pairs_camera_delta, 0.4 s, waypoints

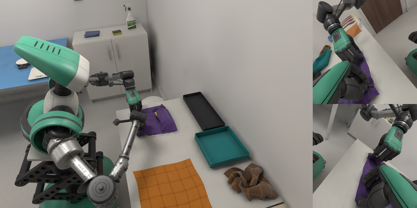R -102 146 1086, 5 77 64, -17 -62 76, 32, tips 15 23 124, 21 70 126, 4 70 125, -13 71 122, -28 73 109. L -139 48 1190, 6 79 61, -31 -57 76, 0, tips 15 -52 119, 21 -55 125, 4 -51 123, -13 -51 122, -27 -53 110. Base. Camera 802, -5 -78 -63

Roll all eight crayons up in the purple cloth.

R: position x=+0 y=+1 z=+2 rotation rx=+0.1 ry=+0.0 rz=+0.1 grip=-24 thumb thumb_x=+2 thumb_y=+21 thumb_z=-5 index index_x=+0 index_y=-13 index_z=-3 middle middle_x=+0 middle_y=-6 middle_z=-2 ring ring_x=+0 ring_y=-8 ring_z=+0 little little_x=+0 little_y=-7 little_z=+0 | L: position x=+0 y=+0 z=+0 thumb thumb_x=+3 thumb_y=-12 thumb_z=-6 index index_x=-1 index_y=+13 index_z=-5 middle middle_x=+0 middle_y=+3 middle_z=-2 ring ring_x=+0 ring_y=+0 ring_z=+0 little little_x=+0 little_y=+0 little_z=+0 | base forward=+0 left=+0 turn_left=+0.0
